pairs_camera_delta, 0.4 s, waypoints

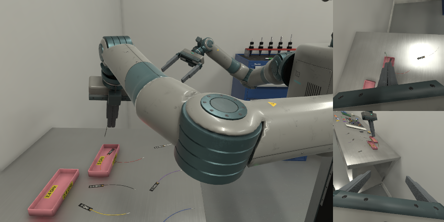R 34 -184 1152, -69 65 -33, -70 -47 53, 128. L -173 36 722, -22 68 70, 96 1 29, 0. Camera 425, 0 -93 -36

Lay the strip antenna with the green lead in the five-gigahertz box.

R: position x=+0 y=+0 z=+0 rotation rx=+0.1 ry=+0.0 rz=+0.0 | L: position x=-29 y=+25 z=-57 rotation rx=+0.4 ry=+12.9 rz=+7.3 grip=+4
